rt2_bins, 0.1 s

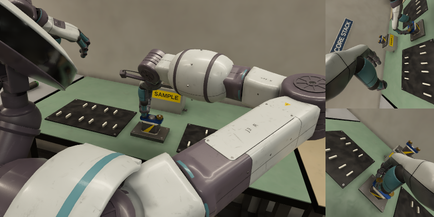R 724 -10 960, -1 1 -100, 94 35 0, 16, tips 22 39 153, 34 75 155, 9 77 154. L 685 297 1144, 50 27 -82, -65 75 -15, 68, tips 22 -14 154, 30 -102 155, 6 -102 155. Base. Camera -98 -341 1412, 86 27 -44, 34 -94 9

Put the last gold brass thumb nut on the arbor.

0 128 128 128 129 129 88 253 128 128 128 128 128 128 128 128 128 128 128 128 128 128 128 109 128 128 128 128 128 128 128 128 128 128 128 128
